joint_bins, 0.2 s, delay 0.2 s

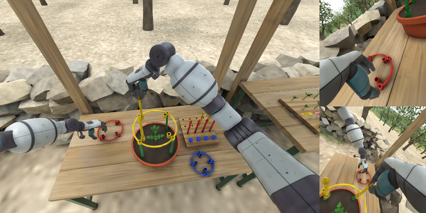R joints 65 14 -47 99 65 -86 -15, 632 136 470, -1 1 -100, 20 98 0, 0, tips 21 46 153, 24 70 154, 9 55 80. L joints 62 62 -92 74 109 -15 -38, 645 483 68, 1 0 -100, -88 48 -1, 61, tips 22 -17 153, 34 -98 155, 9 -98 154. Torso joints 548. Head 3 46. Camera 136 4 909, 70 4 -72, 5 -100 0

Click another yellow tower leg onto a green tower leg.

126 128 127 127 127 130 126 0 128 128 128 128 128 128 128 128 128 128 128 128 128 128 128 128 130 128 128 128 128 128 128 128 128 128 128 128 128
